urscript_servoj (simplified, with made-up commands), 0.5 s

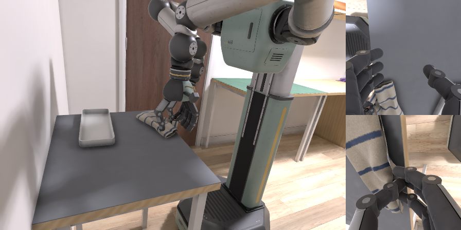R joints 97 3 -121 121 -66 -28 27, 402 4 35, 34 6 -94, -94 2 -34, 0, tips 0 -6 145, 23 -6 144, 0 8 149, -23 -6 144. L joints 109 41 -120 109 -69 8 -23, 500 223 115, 0 0 -100, 100 1 0, 63, tips 0 41 145, 23 -39 147, 0 -39 147, -23 -40 147. Torso joints 711. Base. Camera 759 764 380, -39 -85 -36, -92 38 9
right: servoj([1.6994, 0.0453, -2.1054, 2.1177, -1.1478, -0.4962, 0.4683])
right: rq_move(255)
right: set_thumb([0.000, -0.006, 0.145])
right: set_index([0.023, -0.006, 0.144])
right: set_middle([0.000, 0.008, 0.149])
right: set_ring([-0.023, -0.006, 0.144])
left: servoj([1.9007, 0.7085, -2.0911, 1.9106, -1.2044, 0.1334, -0.3985])
left: rq_move(128)
left: set_thumb([0.000, 0.041, 0.145])
left: set_index([0.023, -0.039, 0.147])
left: set_middle([0.000, -0.039, 0.147])
left: set_ring([-0.023, -0.040, 0.147])
set_torso([0.711])
set_base([0.000, 0.000, 0.0000])

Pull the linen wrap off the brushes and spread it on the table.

right: servoj([1.7801, 0.1397, -2.0177, 2.0230, -1.1241, -0.2308, 0.2315])
right: set_thumb([0.000, 0.006, 0.139])
right: set_index([0.023, -0.007, 0.144])
right: set_middle([0.000, -0.007, 0.143])
left: servoj([1.9009, 0.7094, -2.0912, 1.9111, -1.2042, 0.1332, -0.3988])
left: rq_move(126)
set_base([0.000, 0.000, -0.0003])
